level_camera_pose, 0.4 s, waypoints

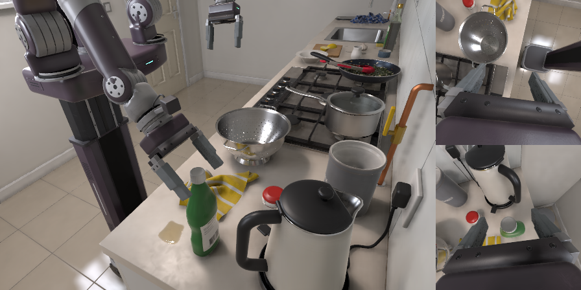R -52 337 394, 59 71 -39, -55 0 -84, 94. L 6 221 930, -8 91 -41, -88 13 46, 94. Camera 553, -3 56 83, 100 6 0
R487584349559571461445500416094 L502555482492591459412513546094

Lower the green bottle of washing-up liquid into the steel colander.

R486589349559571461445500416094
